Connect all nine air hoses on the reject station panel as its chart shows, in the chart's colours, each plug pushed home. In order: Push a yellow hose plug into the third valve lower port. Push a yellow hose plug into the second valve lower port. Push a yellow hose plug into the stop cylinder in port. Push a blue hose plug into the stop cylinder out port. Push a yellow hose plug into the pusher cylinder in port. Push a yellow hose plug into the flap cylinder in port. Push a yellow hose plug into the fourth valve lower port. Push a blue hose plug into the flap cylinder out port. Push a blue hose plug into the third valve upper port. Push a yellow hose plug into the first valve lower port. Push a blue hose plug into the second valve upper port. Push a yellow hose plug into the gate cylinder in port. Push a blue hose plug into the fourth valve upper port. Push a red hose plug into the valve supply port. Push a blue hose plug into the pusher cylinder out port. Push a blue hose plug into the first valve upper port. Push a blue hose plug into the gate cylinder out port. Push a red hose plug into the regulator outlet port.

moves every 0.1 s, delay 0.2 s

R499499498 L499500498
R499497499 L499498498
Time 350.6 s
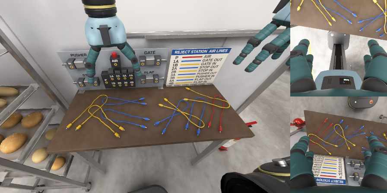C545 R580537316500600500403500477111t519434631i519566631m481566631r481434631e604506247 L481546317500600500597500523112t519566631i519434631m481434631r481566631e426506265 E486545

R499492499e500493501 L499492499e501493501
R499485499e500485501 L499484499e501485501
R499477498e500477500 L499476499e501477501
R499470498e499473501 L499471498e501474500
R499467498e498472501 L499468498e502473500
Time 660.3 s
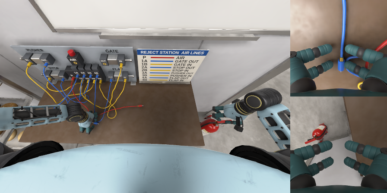C562 R599639290500600500405500531019t519482609i519518609m481518609r481482609e615587215 L419672291494600501521500598020t519518609i519482609m481482609r481519609e378563259 E501562

L499510497
L499509496t500495500i500505500m500505500r500501502
Lr500502503
Lt500495500i500505500r500503504
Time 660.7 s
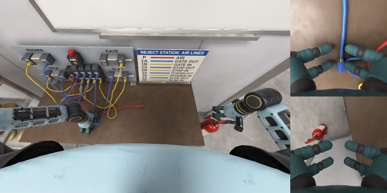C562 R599639290500600500405500531019t519482609i519518609m481518609r481482609e615587215 L419673291495600502521499598020t519518609i519482609m481482609r481518606e378563260 E501562

Lt500495500i500505500m500504501r500503504
Lt500495500i500505500m500504501r500503504
Lt500495500i500505500m500504501r500504504
Lt500495500i500505500m500504501
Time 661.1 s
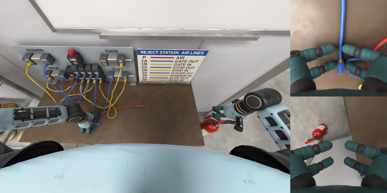C562 R599639290500600500405500531019t519482609i519518609m481518609r481482609e615587215 L419673291495600502520499598007t519512609i519488609m481488608r481520605e378563260 E501562

Lt500495500i500505500m500504502
Lt500495500i500505500
Lt500499499i500501499m500499501r500502505
Lt500494495i500509493m500506495r500493500
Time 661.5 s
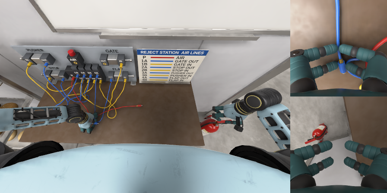C562 R599639290500600500405500531019t519482609i519518609m481518609r481482609e615587215 L419673291495600502521499598000t519507610i519492610m481493608r481521604e378563260 E501562

Lt500489490i500516486m500513489r500486495
Lt500487488i500519482m500517485r500482491
hold
Lm500514487
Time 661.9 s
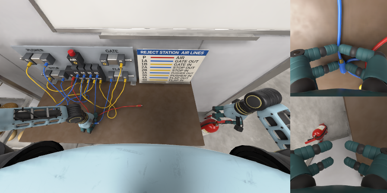C562 R599639290500600500405500531019t519482609i519518609m481518609r481482609e615587215 L419674291495600502521499598000t519506609i519493609m481495607r481519604e378563260 E501562

Lr500485492
hold
hold
L500496496
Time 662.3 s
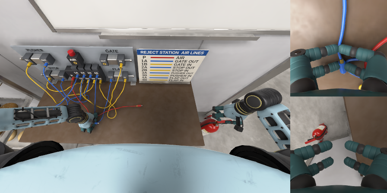C562 R599639290500600500405500531019t519482609i519518609m481518609r481482609e615587215 L419674291495600502520499598000t519506608i519494609m481496606r481518604e378563260 E501562

L501485496
L503467499
L506452505500499501500r500485491
L511442513500490500500
L516439521500478499500
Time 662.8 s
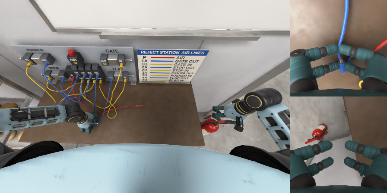C562 R599639290500600500405500531019t519482609i519518609m481518609r481482609e615587215 L420667291495600501521500598000t519506608i519494609m481495607r481518605e377560255 E501562

L520441528500466498500
L521445532499458498500t500488490m500515485
L522451533499454498500
L522455532500453498500
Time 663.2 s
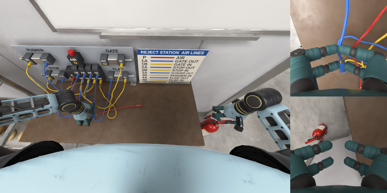C562 R599639290500600500405500531019t519482609i519518609m481518609r481482609e615587215 L425647298495600500494499600000t519506608i519494609m481495608r481517605e376557255 E501562

L522459532501452498500
L522461533502452498500e510492529
L523463536502452498500
L524465540502453498500
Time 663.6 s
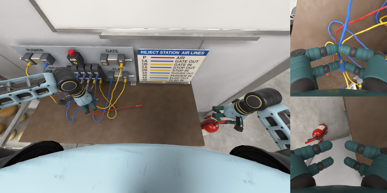C562 R599639290500600500405500531019t519482609i519518609m481518609r481482609e615587215 L433630311498600499435500576000t519505608i519493609m481495608r481517605e379555263 E501562

L524471547502454499500
L524478555502457499500
L521488558502467499500
L517497555502479499500
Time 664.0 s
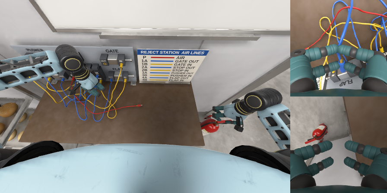C562 R599639290500600500405500531019t519482609i519518609m481518609r481482609e615587215 L441620325500600500407500537000t519505607i519493609m481495608r481517605e385553277 E501562

L511503545501490500500e526499530
L506504532e520499521
L502503518i500518483
hold
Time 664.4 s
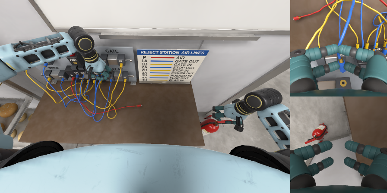C562 R599638289500600500405500531019t519482609i519518609m481518609r481482609e615587214 L446619344500600500401500512000t519505607i519493609m481495608r481517605e395552288 E501562

hold
hold
L500500499501500500500
hold
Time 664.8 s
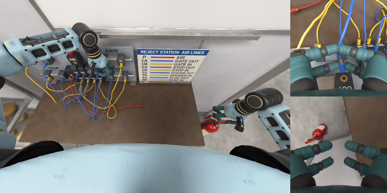C562 R599638289500600500405500531019t519482609i519518609m481518609r481482609e615587214 L447619346500600501401500512000t519505607i519494609m481495608r481517605e396552289 E501562

hold
hold
hold
L498498504500503500500
L498496508500505500500
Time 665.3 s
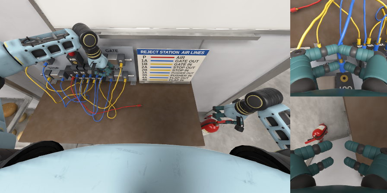C562 R599638290500600500405500531019t519482609i519518609m481518609r481482609e615587214 L447619346500600502401500512000t519505607i519494609m481495608r481517605e396552289 E501562

L498496510500505500500
L499498509
L500500507
L500500506501500500500
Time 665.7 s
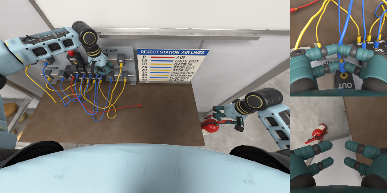C562 R599638290500600500405500531019t519482609i519518609m481518609r481482609e615587214 L446618349500600501401500517000t519505607i519494609m481495608r481517605e397552290 E501562

L499500506
L498500507
L498501509
L498501510
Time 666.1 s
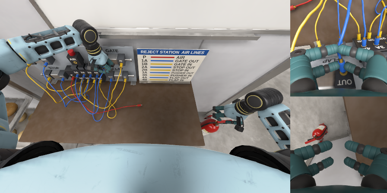C562 R599638290500600500405500531019t519482609i519518609m481518609r481482609e615587215 L446618352500600502401500517000t519505607i519494609m481495608r481517605e398553292 E501562

L498501511
L498501512
L498501512
hold
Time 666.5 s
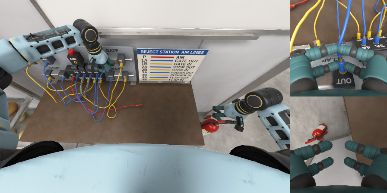C561 R599638290500600501405500531019t519482609i519518609m481518609r481482609e615587216 L446618354500600503401500517000t519505607i519494609m481495608r481517605e399553294 E501562

hold
hold
hold
L498502505
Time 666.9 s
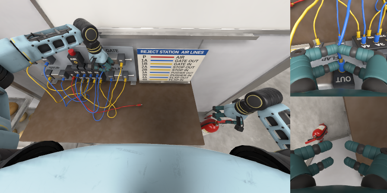C561 R599638290500600501405500531019t519482609i519518609m481518609r481482609e615587217 L446618355500600503402499517000t519505607i519494609m481495608r481517605e399553294 E501562

L498501502
L498501500
L499501499
L499501499
Lt500489491
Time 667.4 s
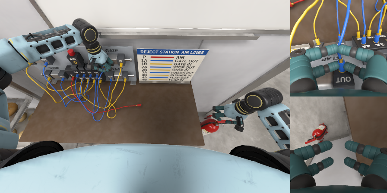C562 R599638290500600500405500531019t519482609i519518609m481518609r481482609e615587215 L446618353500600503401500517000t519505607i519494609m481495608r481517605e398553292 E501562

Lt500494494i500512488m500510490r500489494
Lt500504499i500499496m500498498r500495500
Lt500512501i500490499m500489501r500501503
L499501499t500513502i500488500m500488501r500501503
Li500489502m500488502r500502504
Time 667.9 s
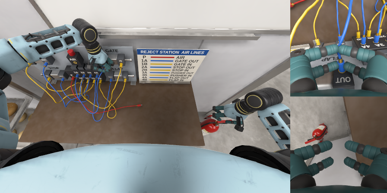C562 R599638290500600500405500531019t519482609i519518609m481518609r481482609e615587215 L446618353500600503401500517002t519510607i519491608m481491608r481516606e398553292 E501562

Lt500504501i500495501m500494501
Lm500498500
Lt500499500m500501500r500500501
Lt500499500
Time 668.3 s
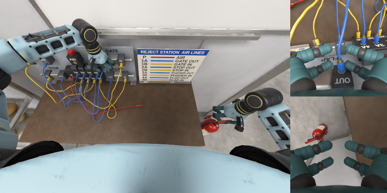C562 R599638289500600500405500531019t519482609i519518609m481518609r481482609e615587214 L446618352500600502401500517020t519518609i519482609m481481609r481519610e398553291 E501562

hold
Lr500499500
hold
Lr500499499
L500498498
L500491496
L500482491r500498499
L502474479
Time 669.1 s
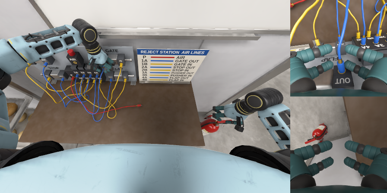C562 R599638289500600500405500531019t519482609i519518609m481518609r481482609e615587214 L446618352500600502401500517020t519518609i519482609m481482609r481519610e398553291 E501562

L505473465500501500500r500499499
L511484449499507500500e481493481
L518498438499514500500r500501500e483498482
L530507438499523500500e492500491
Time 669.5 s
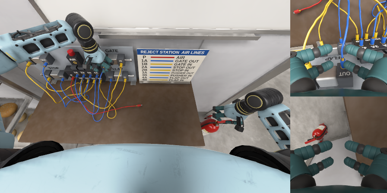C562 R599638289500600500405500531019t519482609i519518609m481518609r481482609e615587214 L447610342500600503402500519020t519518609i519482609m481482609r481517609e393550286 E501562

L543510446498530500500e505502506
L557511464498536500500e524503525
L565514480498540500500e539505536
L564527492498543500500
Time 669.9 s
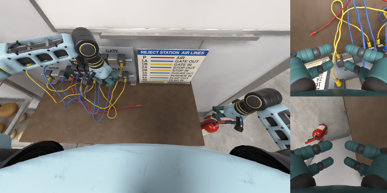C562 R599639290500600500405500531019t519482609i519518609m481518609r481482609e615587215 L463613323500600502416499554020t519518609i519482609m481482609r481518609e394550287 E501562

L558542496499543500500
L549555496499543499500
L542561496500541499500
L536565496500537499500
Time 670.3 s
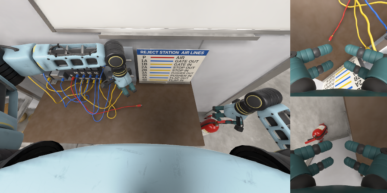C562 R599639289500600500405500531019t519482609i519518609m481518609r481482609e615587214 L483628322500600499453501588020t519518609i519482609m481482609r481518609e409556299 E501562

L531567497501531499500e540530510
L523564498501522499500
L516557498501513499500
L508545498
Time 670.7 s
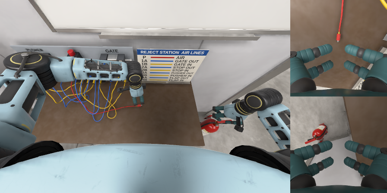C562 R599639289500600500405500531019t519482609i519518609m481518609r481482609e615587214 L493650321500600498485501599020t519518609i519482609m481482609r481518609e423567303 E501562

L503534498
L499520499
hold
hold
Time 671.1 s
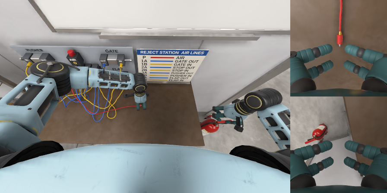C562 R599639289500600500405500531019t519482609i519518609m481518609r481482609e615587214 L495661321500600499488501599020t519518609i519482609m481482609r481518609e428573302 E501562

L499500499501500500500
hold
hold
hold
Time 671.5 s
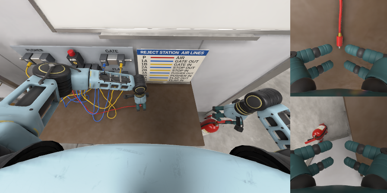C562 R599639290500600500405500531019t519482609i519518609m481518609r481482609e615587214 L495662321500600499488501599020t519518609i519482609m481482609r481518609e428574302 E501562

hold
hold
L498499500
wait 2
L499500499
hold
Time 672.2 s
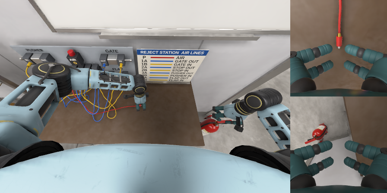C562 R599639290500600500405500531019t519482609i519518609m481518609r481482609e615587214 L494662321500600500488500599020t519518609i519482609m481482609r481518609e428574302 E501562

hold
L490505498
L480511497
L474520497
L475526497500501500500
L482529497
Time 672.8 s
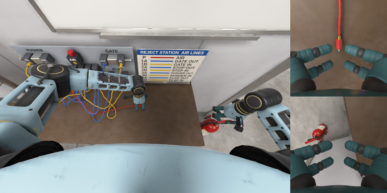C562 R599639290500600500405500531019t519482609i519518609m481518609r481482609e615587214 L491664321500600500488500599020t519518609i519482609m481482609r481518609e424575301 E501562

L491527498
L497518499
L499508499
Lt500496501i500504501m500504501r500496501
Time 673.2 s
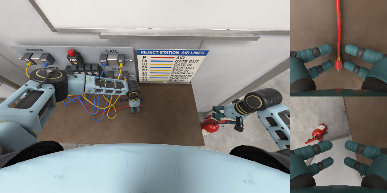C562 R599639290500600500405500531019t519482609i519518609m481518609r481482609e615587214 L486673320500600499489501599019t519518609i519482609m481482609r481518609e424578299 E501562

hold
Lt500496501i500504501m500504501r500496501
Lt500496501i500504501m500504501r500496501
Lt500496501i500504501m500499501r500501501
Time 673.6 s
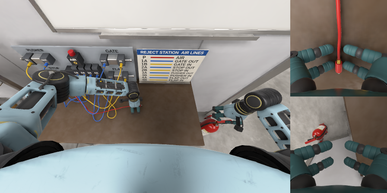C562 R599639290500600500405500531019t519482609i519518609m481518609r481482609e615587215 L485674321500600500489500599012t519514608i519486608m481486608r481514608e424579299 E501562

Lt500496501i500504501
Lt500496501i500504501
Lt500496501i500504501
Lt500500501i500500501m500499501r500501501
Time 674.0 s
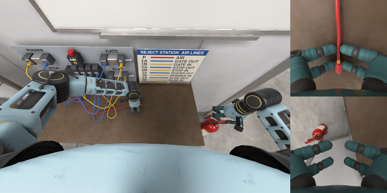C562 R599639290500600500405500531019t519482609i519518609m481518609r481482609e615587215 L485674321500600500489500599002t519508608i519490608m481486608r481514608e424579299 E501562

Lt500496497i500507496m500507496r500493496
Lt500492493i500514489m500514490r500486490
Lt500488490i500518484m500518485r500482485
Lt500489491m500517486r500483486
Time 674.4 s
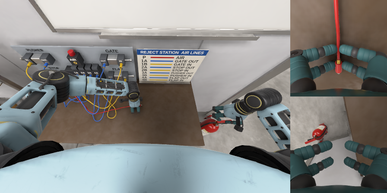C562 R599639290500600500405500531019t519482609i519518609m481518609r481482609e615587215 L485674321500600500489500599000t519508607i519491607m481488607r481512607e424579299 E501562

Li500517486m500516487r500484487
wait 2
L498494498
L498483498e494489503
L496466496e487480504
L493453491500499500500e479473503
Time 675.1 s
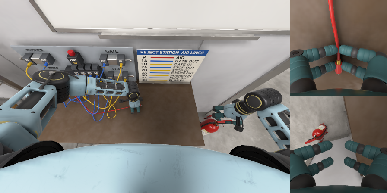C562 R599639290500600500405500531019t519482609i519518609m481518609r481482609e615587214 L485672320500600500489500599000t519508607i519492607m481489607r481512607e423578299 E501562

L486445480500494500500i500516486e469470498
L478443469500488500500
L470445461499482500500
L465448457499479500500
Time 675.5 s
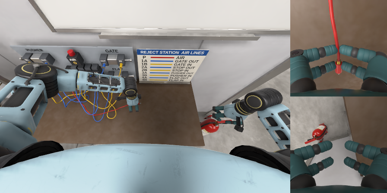C562 R599639289500600500405500531019t519482609i519518609m481518609r481482609e615587214 L482657317500600501486499599000t519508607i519492607m481489607r481512607e413568298 E501562

L458451461499475500500
L451454468499473500500
L442458480499470500500
L437462491499469500500
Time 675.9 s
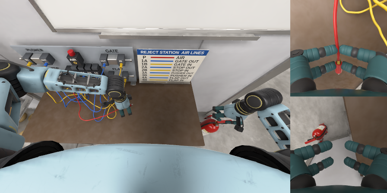C562 R599639290500600500405500531019t519482609i519518609m481518609r481482609e615587215 L470639303501600501461499592000t519508607i519492607m481489607r481512607e395560288 E501562

L433467502499468500500
L431470509499467501500
L430472513499467501500
L431472515499467501500
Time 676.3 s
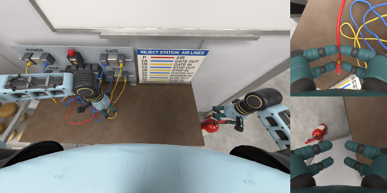C562 R599639290500600500405500531019t519482609i519518609m481518609r481482609e615587215 L446625302502600501427500568000t519507607i519492607m481489607r481512607e379554265 E501562

L432474520499468501500
L434477527500470501500
L440483539500472501500
L447490550500474501500
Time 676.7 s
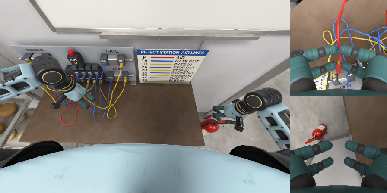C562 R599639290500600500405500531019t519482609i519518609m481518609r481482609e615587215 L425617307501600501408501540000t519507607i519492607m481489607r481512607e375552249 E501562

L459497560500476501500
Re500500500 L468503565501480501500e511496546
L480506564501486501500
L488507558
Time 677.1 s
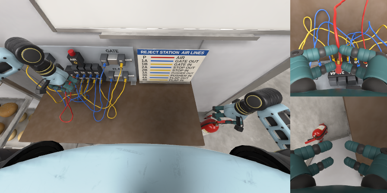C562 R599638290500600500405500531019t519482609i519518609m481518609r481482609e615587215 L407615328501600500400501508000t519507607i519492607m481489607r481512607e377551257 E501562

L495507545
L499506532
L500503518
L500501508
